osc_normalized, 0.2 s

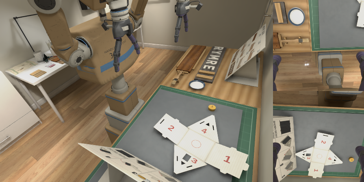R 335 -238 1265, 0 0 -100, 0 100 0, 126, tips 0 -74 146, 0 74 147. L 428 108 1247, 0 0 -100, 0 -100 0, 126, tips 0 75 146, 0 -74 147. Base. Camera 690 -665 1529, -50 62 -61, 84 53 -14

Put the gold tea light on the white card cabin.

[-0.005, -0.004, 0.001, 0.000, 0.000, 0.000, -1.00, 0.000, 0.000, 0.000, 0.000, 0.000, 0.000, -0.001, 0.011, -0.032, -0.049, 0.025, 0.083, -1.00, 0.000, -0.025, 0.000, 0.000, 0.031, 0.000, 0.000, 0.000, 0.000]
